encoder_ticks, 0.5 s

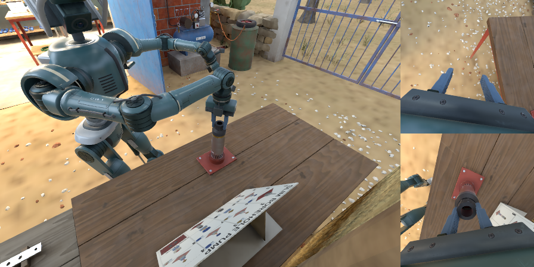R joints 90 10 -85 58 -93 95 -32, 574 -57 229, 0 -1 -100, 99 -17 0, 37. L joints 57 70 -57 100 -124 74 53, 533 441 196, 47 20 -86, 40 -91 1, 64. Torso joints 439. Base. Camera 602 -638 725, -13 71 -69, 98 18 -1
3070,2165,1085,2711,987,3123,1681,37,2700,2843,1403,3183,641,2894,2648,64,439,0,0,2048

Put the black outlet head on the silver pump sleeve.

3065,2166,1092,2717,981,3130,2352,33,2700,2844,1403,3183,641,2894,2648,64,439,0,0,2048
